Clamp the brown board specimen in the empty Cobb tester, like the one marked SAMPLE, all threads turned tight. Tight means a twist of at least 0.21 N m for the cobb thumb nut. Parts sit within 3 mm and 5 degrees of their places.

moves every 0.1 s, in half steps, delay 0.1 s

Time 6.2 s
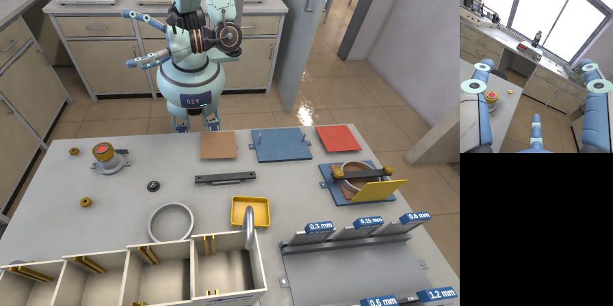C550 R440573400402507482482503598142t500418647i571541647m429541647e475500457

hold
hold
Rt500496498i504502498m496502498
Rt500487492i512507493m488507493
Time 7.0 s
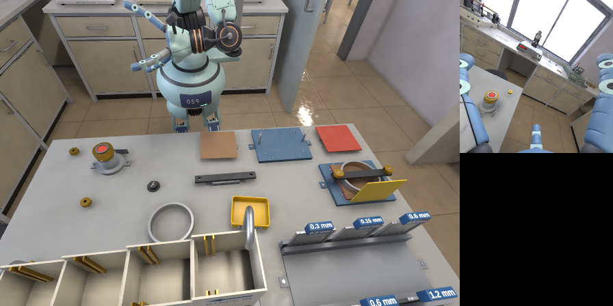C550 R440573400402507482482503598142t500395631i590552634m410552634e475500457

hold
hold
R513504501
R530510500
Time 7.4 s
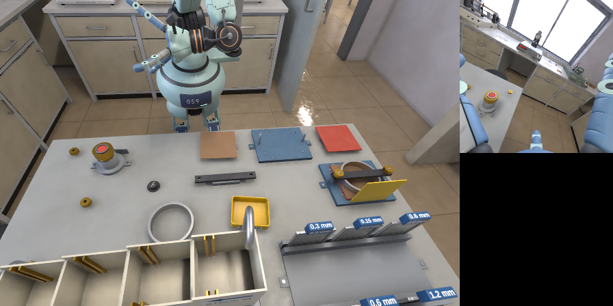C550 R440573400402507482482503598142t500391627i596556629m404556629e475500457

R557520501497500497500
R581530501493500493500t500506505i493496504m507496504
R599536502484502485500t500512510i488493508m512493508
R610540502476504475500t500512510
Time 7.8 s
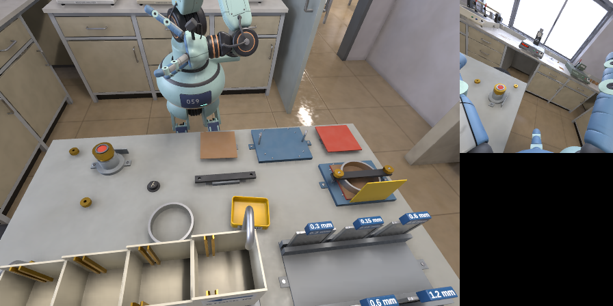C550 R454578401402509482482507598142t500395630i592553632m408553633e481502453

R613540501469508466500t500512509i492495505m508495505
R613538501463512460500t500504504i494496505m506496505
R616538501460514458500t500504503
R613540501460516458500t500501500i498499501m502499501
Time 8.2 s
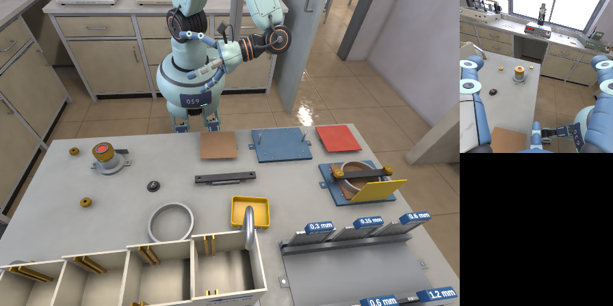C550 R479587401406530483494534594142t500406640i582547639m419547639e490506451

R613540501462520456500t500510504i489494505m511494505
R613540501463524455500t500504502i494497503m506497503
R615540500464526456500t500508504i488493506m512493506
R613538501466528457500t500514505i481489507m519489507
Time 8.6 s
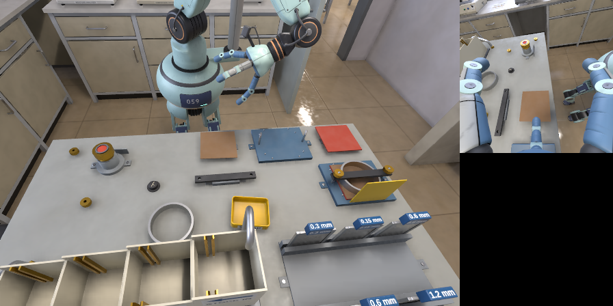C550 R504596402417553485522557579142t500413643i574543643m426543643e498510450

R615540500467532456500t500495498i507504497m493504497
R612540500469534457500
R615540500472536457500
R615540500474536457500
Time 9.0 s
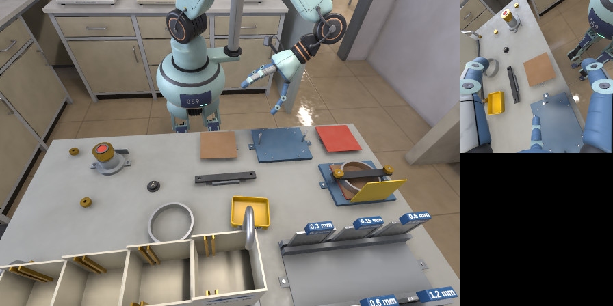C550 R529605402433573487557561555142t500411642i576544643m424544643e506514449

R612542500479540458500
R612542500480542460500
R615542500481544458500
R612540500484544458500
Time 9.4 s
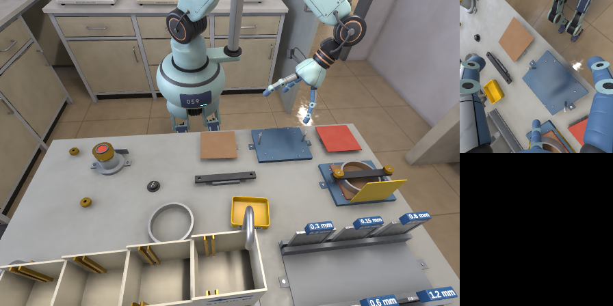C550 R555615402454588491585547524142t500408641i579546641m421546641e514521447

R612540500489546459500
R613540499490546461500
R612542500494546462500
R612544500497546462500
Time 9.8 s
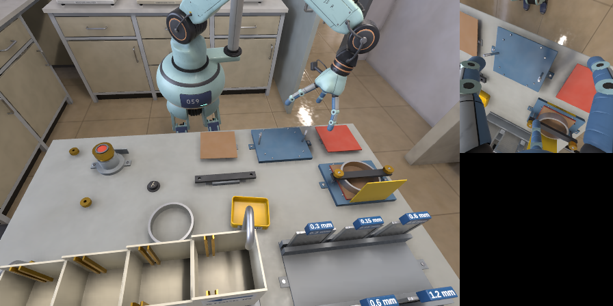C550 R579624403478597495597522490142t500408641i579546641m421546641e522529445

R610544499497540468500
R605546499499532475500
R592548498501522482500
R571544497501512490500
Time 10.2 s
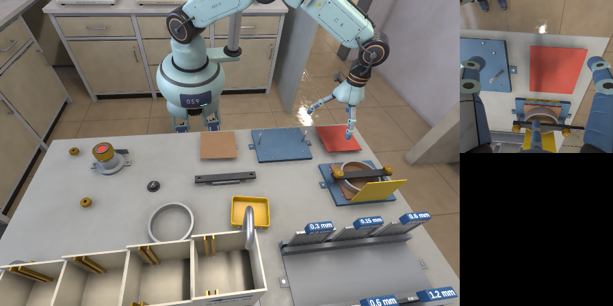C550 R603634404497600498593502463142t500408641i579546641m421546641e531541443

R541536497500504494500
R515530498
R504520498
R501510499
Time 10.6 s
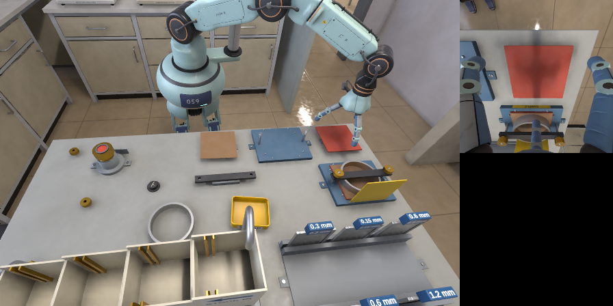C550 R611641404500600498592500460142t500408641i579546641m421546641e537552442

hold
hold
hold
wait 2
R500512500
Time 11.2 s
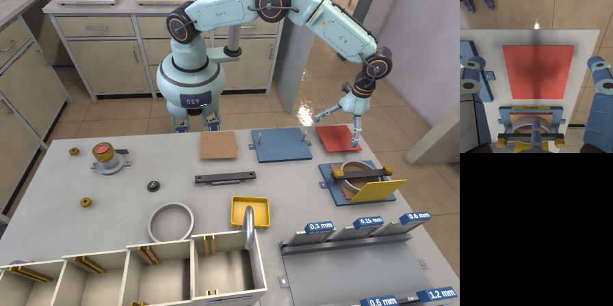C550 R611642403500600498592499460142t500408641i579546641m421546641e537552442

R500528497
R501542496
R503548497
R503542497
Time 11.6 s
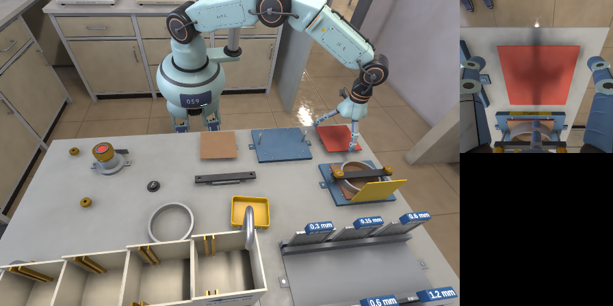C550 R611649403500600498592499460142t500408641i579546641m421546641e538555442

R501528499
R500512500
hold
hold
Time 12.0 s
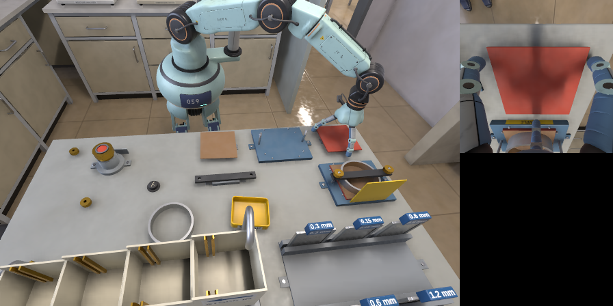C550 R611654402500600498592499460142t500408641i579546641m421546641e539559441

Rt500508504i494496504m506496504
Rt500514505i489493505m511493505
Ri489494505m511494505
Rt500503501i501501499m509495502
Rt500493497i503501499m507496501
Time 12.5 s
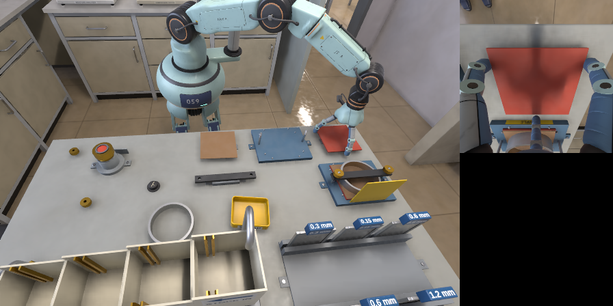C550 R611654403500600498592499460142t500417645i574544644m430540646e539559441

Rm505497500
Rt500499500i498498501m503498502
Rt500506503i493495504m507496503
Rt500510504i488493505m511494503
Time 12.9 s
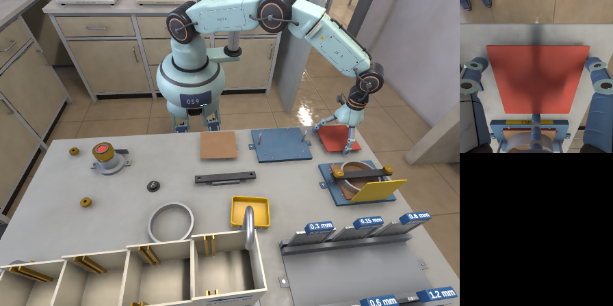C550 R611654402500600498592499460142t500412643i577545643m436537646e539559441

Rt500508503m512494503
Rt500511504i486492506m514492501
hold
Rt500511504m513493501
hold
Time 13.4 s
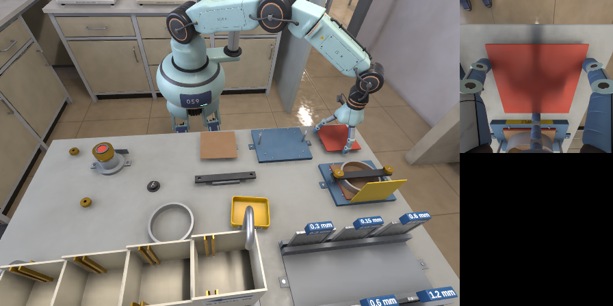C550 R611654403500600498592499460142t500416645i574543645m439535647e539559441

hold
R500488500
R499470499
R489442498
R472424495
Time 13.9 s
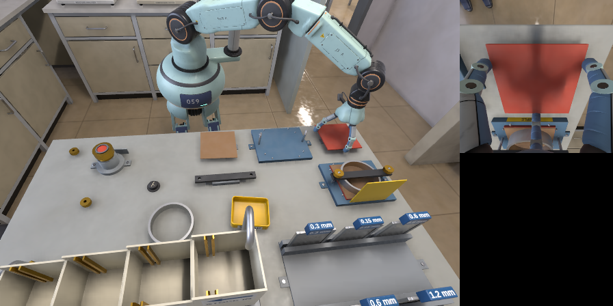C550 R611651402500600498592499460142t500417645i574543645m439535647e539557441

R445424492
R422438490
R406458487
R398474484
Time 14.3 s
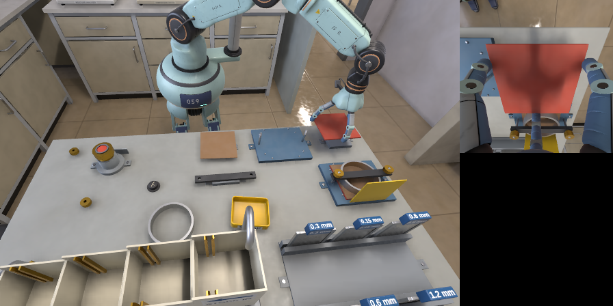C550 R600636401500600497592499461142t500417645i574543645m439535647e529540441

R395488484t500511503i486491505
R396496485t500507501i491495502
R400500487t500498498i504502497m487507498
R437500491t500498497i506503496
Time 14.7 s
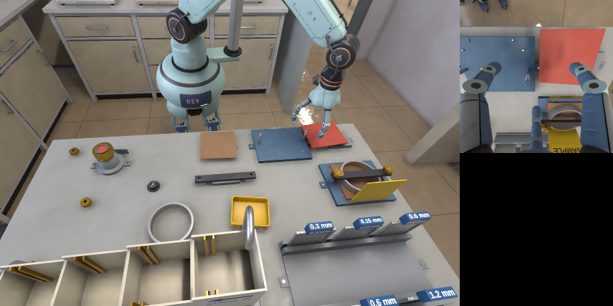C550 R578633398501600498592498461114t500430649i558533651m451528649e515525441

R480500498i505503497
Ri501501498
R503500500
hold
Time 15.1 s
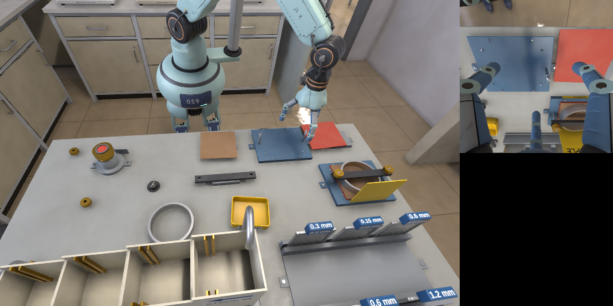C550 R569633397500600498592499461128t500428646i562536647m438535647e511522441

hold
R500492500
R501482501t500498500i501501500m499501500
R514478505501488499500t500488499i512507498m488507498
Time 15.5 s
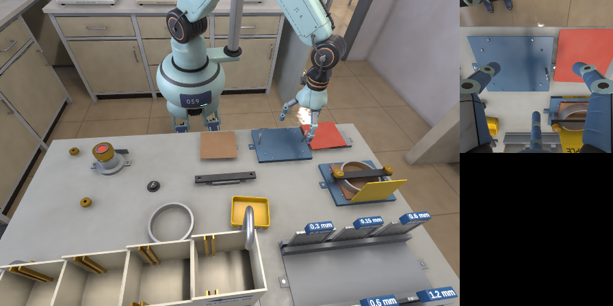C550 R569632397500600498592499461128t500428646i562536646m438536647e510522441

R532482510500472497500t500482495i517509494m483510494
R549488515500446494500
R562494519500418489500t500492496i507504496
R570498521497400486500
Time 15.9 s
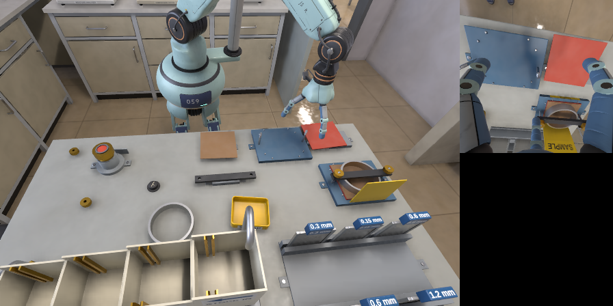C550 R576628399503600498598497481142t500412643i576544642m423544643e512522442

R573502524492390485500
R570512521491392483500
R567522522488394483500
R552536515488410486500
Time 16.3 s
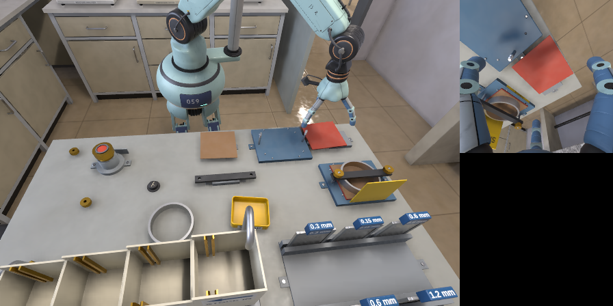C550 R589628403512599500587489548142t500409641i579546641m421546641e517526443

R533544511490430488500
R517542505493456490500
R504534501496482496500
R500526500
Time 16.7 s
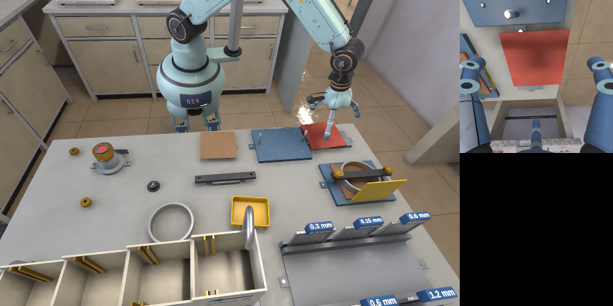C550 R600637406521598503540489591142t500409641i579546641m421546641e522531442

R500514500500500500500
hold
hold
hold
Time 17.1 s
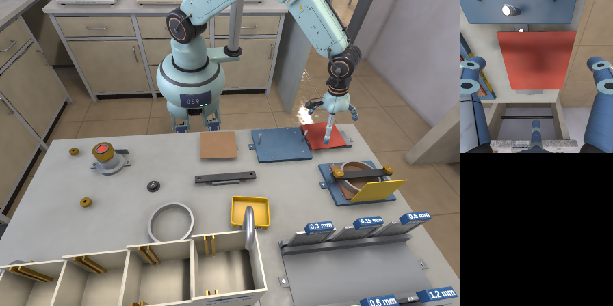C550 R600641406521598503538489592142t500409641i579546641m421546641e523533441

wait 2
R499512501501500493500
R499526501501500487500
R503540500500500489500
R508550500500500492500
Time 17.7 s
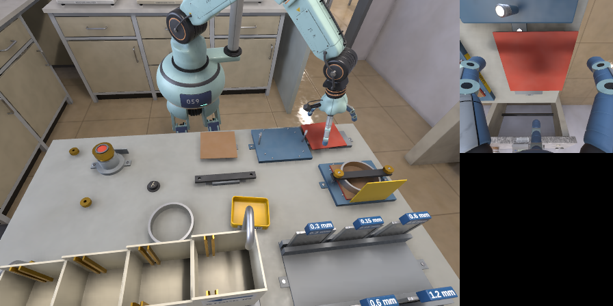C550 R600643406526597503538487592142t500409641i579546641m421546641e522533440

R510544501
R508528500
R504512501
hold
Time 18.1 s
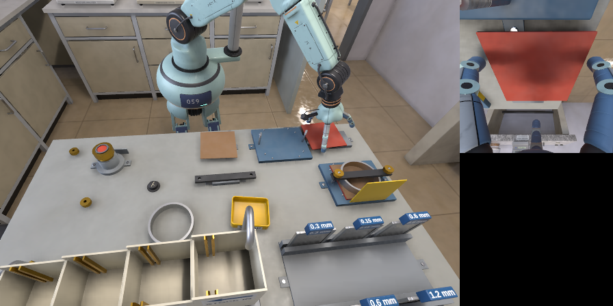C550 R602652406529596503537486592142t500409641i579546641m421546641e525537439

R500500500
Rt500507505i496498503m506497504
Rt500513506i491495506m511494506
Rt500513504i491495505m511494505
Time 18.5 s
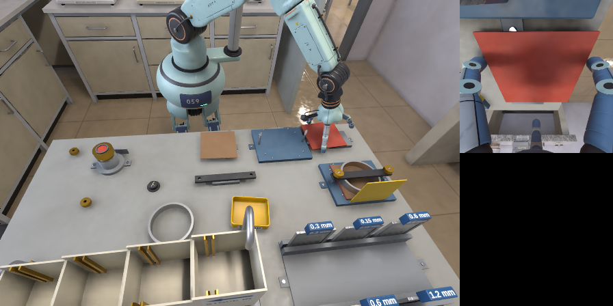C550 R602653407530595503537486592142t500412644i577545642m423544643e525538438

Rt500503501i496497502m510494503
Rt500494498i502500499m512493501
Rt500499500i494495503m506497503
Rt500511503i482488507m515491504
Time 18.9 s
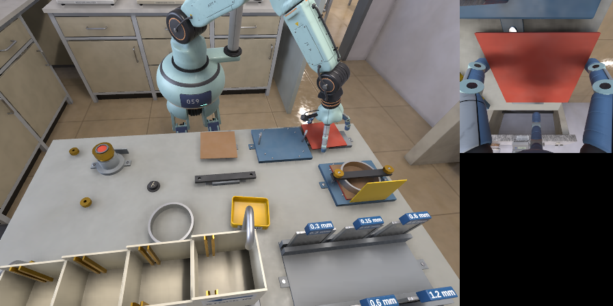C550 R602653407530595503537486592142t500414644i575545643m438536647e525538438

Rt500521505i469481508m525485504
Rt500522505i469480507m527484502
Rt500529507i467473506m524486496
Rt500530507i472469505m515492495
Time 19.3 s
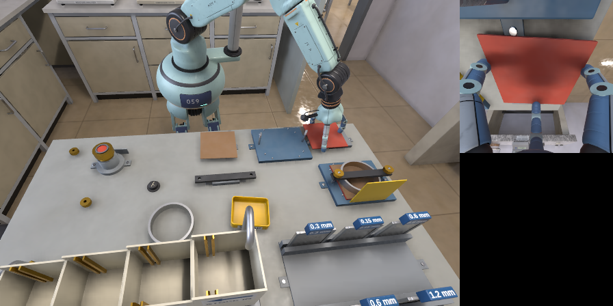C550 R602653407529596503537486592125t500417645i565547646m458524651e525538438

Rt500521506i484471505m496502498
Rt500516505i493473504m481511501
R500500500t499511504i498480503m480512501
R500494500t499510504i498485503m484509500
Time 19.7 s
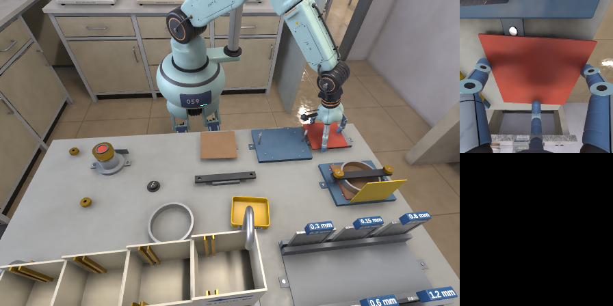C550 R602652407529596503537486592126t500416645i567546646m459524649e525537439

R500486500t499513505i494485504m494504500
R500472500t499521506i482480506m507496500
R500466500t499529506i469473506m521488498
R500470500t499530506i466471506m522487497
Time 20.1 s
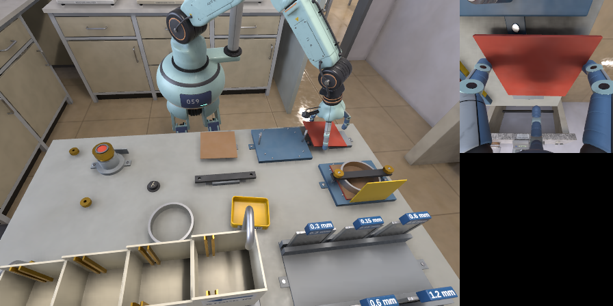C550 R602648407530595503537486592131t500417646i571544645m454527649e524536439

R500480500t499529506i467469506m515491498
R500490500t499525506i475468506m502499501
Rt499518504i486472505m490506502
Rt498514504i492477505m483510502
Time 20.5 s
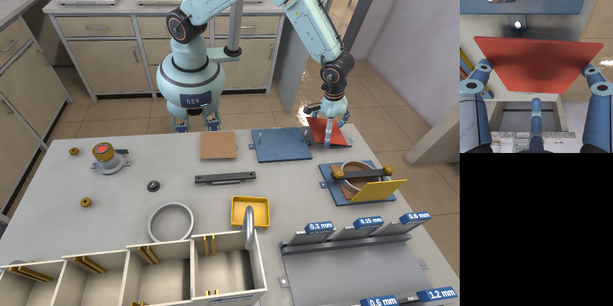C550 R602645407530595503537486592117t500417646i566546646m470517648e523533440

Rt498511504i495482504m483510501
Rt498510503i495487503m485508499
Rt499512504i491487504m492505499
Rt499519505i480481506m506497499
